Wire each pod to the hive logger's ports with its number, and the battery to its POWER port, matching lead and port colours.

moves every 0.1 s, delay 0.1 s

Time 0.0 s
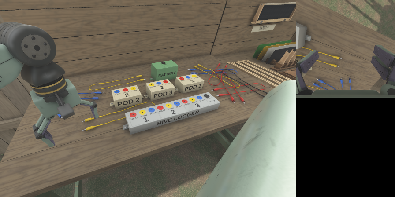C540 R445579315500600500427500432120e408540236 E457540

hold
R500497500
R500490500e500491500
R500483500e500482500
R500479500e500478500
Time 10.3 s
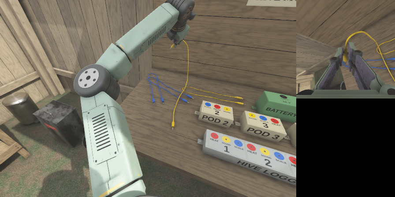C540 R536549427517566573563550440011e465550329 E500540

hold
hold
hold
B495502496
B486507487
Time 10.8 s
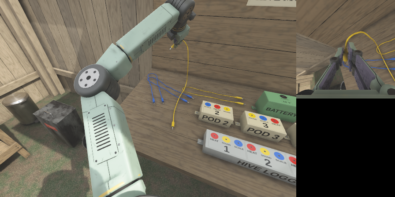C540 R536549427517566573563550440011e466551329 E500540

B475513477
B464518468
R499499499500499500500 B456522460
B450525454
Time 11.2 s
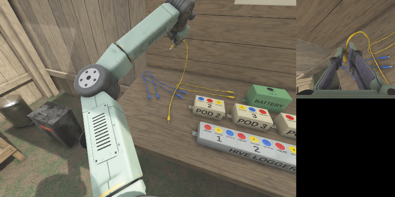C540 R536550427517566573563550440011e466550329 E500540

B445529449
B442531447
B442531446
B444529448
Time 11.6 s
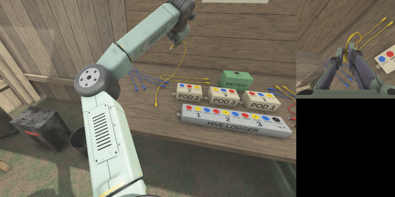C540 R536549428516566573563550441011e466550329 E500540

B448527451
B454524457
B461520464
B469516471
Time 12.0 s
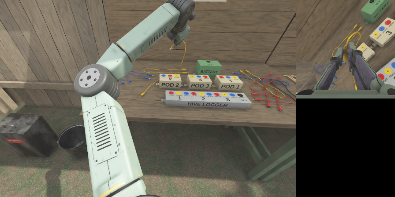C540 R536549428516566573563550441011e466550330 E500540

B480510482
B491505491
hold
hold
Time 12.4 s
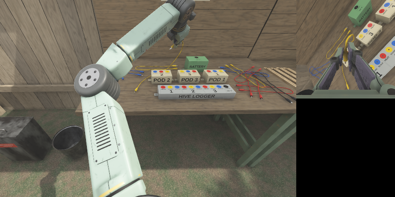C540 R536549428516566573563550441011e466550330 E500540

hold
hold
hold
hold
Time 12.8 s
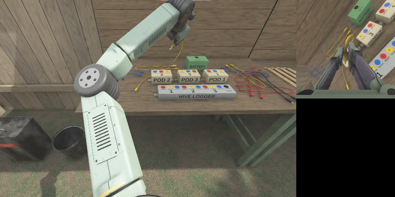C540 R536549428516566573563550441011e466550329 E500540

hold
hold
hold
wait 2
R499504515504497493500
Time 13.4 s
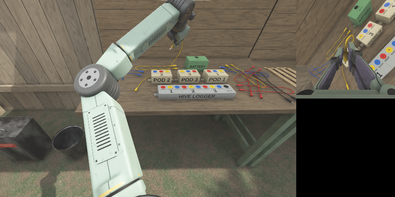C540 R536550428516566573563550441011e466550329 E500540

R499510531508493486500
R498518542510492480500
R497523545512492477500
R496529542513492475500
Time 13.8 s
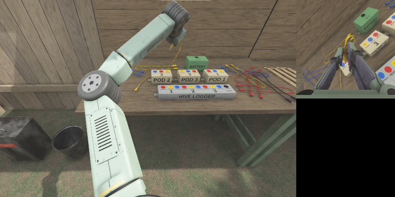C540 R536554439521556580576542450011e465558331 E500540

R496535539513492473500
R497541531512494473500
R496547523511496474500
R496549512509498479500
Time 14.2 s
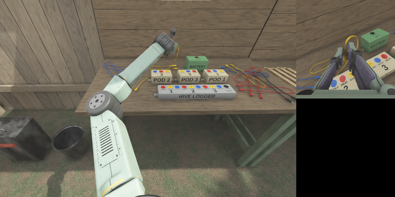C540 R534568455528532590592518465011e463579333 E500540

R497545503506499486500
R498537496503499493500
R498530493
R498516496
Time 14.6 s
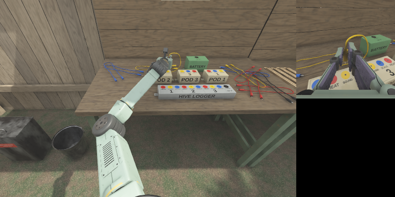C540 R533587457532517593595500468011e463603329 E500540

R499506499
hold
hold
hold
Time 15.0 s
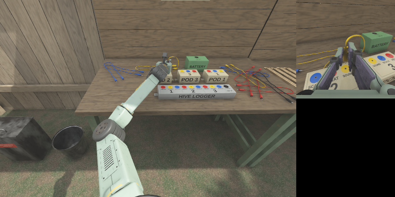C540 R532591456532517593595500468011e463606328 E500540

hold
hold
hold
hold
R500506501
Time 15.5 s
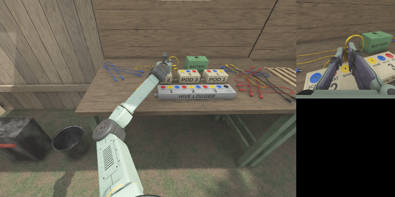C540 R532591456532517593595500468011e463606328 E500540

R500512501
R500514500
R500512500
R500510500
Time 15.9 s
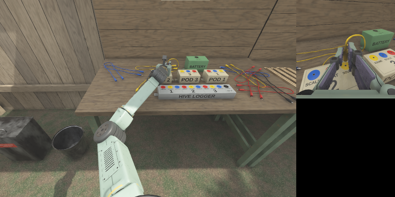C540 R532595456532517593595500468011e463609327 E500540

R500508500
hold
R499502500
hold
